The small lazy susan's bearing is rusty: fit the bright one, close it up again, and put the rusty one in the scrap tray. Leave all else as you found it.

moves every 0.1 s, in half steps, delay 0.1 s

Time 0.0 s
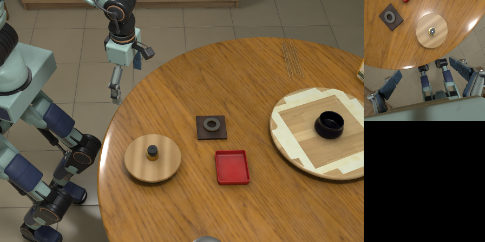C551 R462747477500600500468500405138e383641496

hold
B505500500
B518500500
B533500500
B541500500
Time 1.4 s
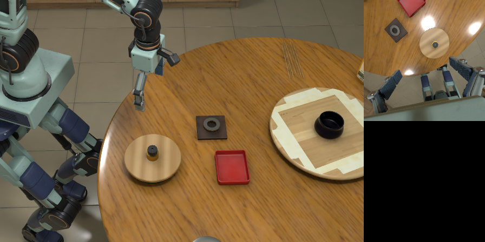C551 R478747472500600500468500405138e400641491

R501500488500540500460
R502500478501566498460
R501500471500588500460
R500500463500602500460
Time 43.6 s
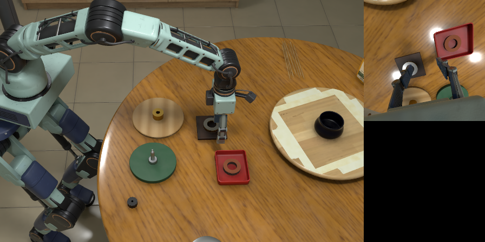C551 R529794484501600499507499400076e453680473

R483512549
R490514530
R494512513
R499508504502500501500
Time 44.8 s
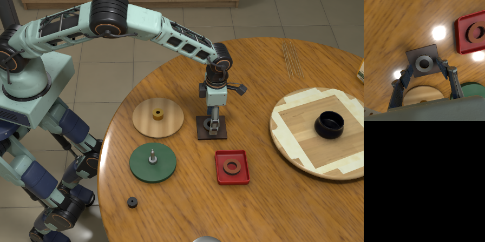C551 R527802491500600500507500400076e456683476

hold
R500502500
R500500500500500500460
R500500500500500500460
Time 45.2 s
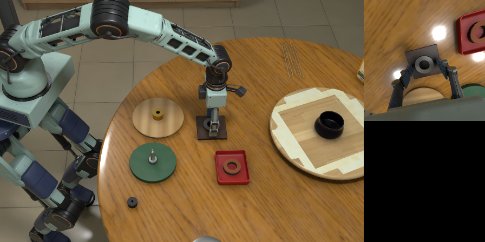C551 R527803491500600500507500400074e456683476

R500500500500500500460
R500500500500500500460
R500500500500500500460
R500500500500500500490
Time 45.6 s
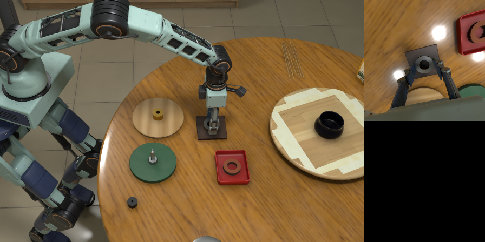C551 R527803491500600500507500400055e456683476

R500498500500500500490
R500486500500500500490
R498466499
R493440496
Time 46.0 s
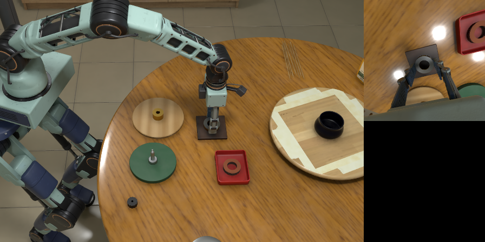C551 R527798491500600500507500400055e455681476

R483422487
R462422471
R441434457e439442473
R426452443
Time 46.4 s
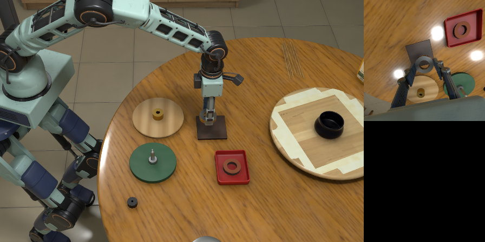C551 R519784485501600500507500400055e444669473

R419470439
R415486438
R414494435
R414498433
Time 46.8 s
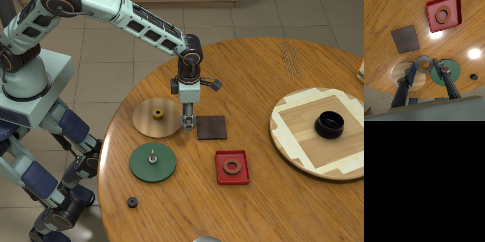C551 R501780471501600500507500400055e429658468

R416502436
R419508439
R426512443
R444520456
